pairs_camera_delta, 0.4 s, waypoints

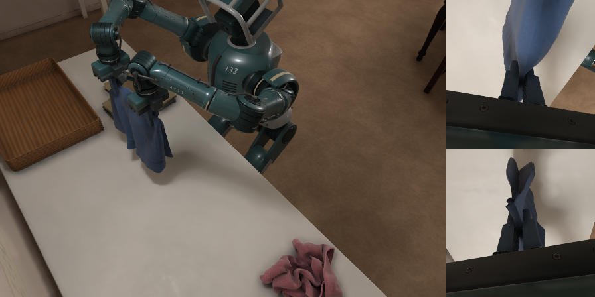R -346 -195 1203, -3 64 77, 70 -53 47, 8. L -215 -87 1121, -2 63 78, 70 -54 46, 8. Base. Camera 1886, 2 -64 -77

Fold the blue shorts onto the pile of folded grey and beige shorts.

R: position x=+0 y=-1 z=+0 rotation rx=+0.0 ry=+0.1 rz=+0.2 grip=-4 | L: position x=+0 y=-1 z=+0 rotation rx=-0.1 ry=+0.2 rz=+0.1 grip=-3 | base forward=-31 left=-66 turn_left=+0.0
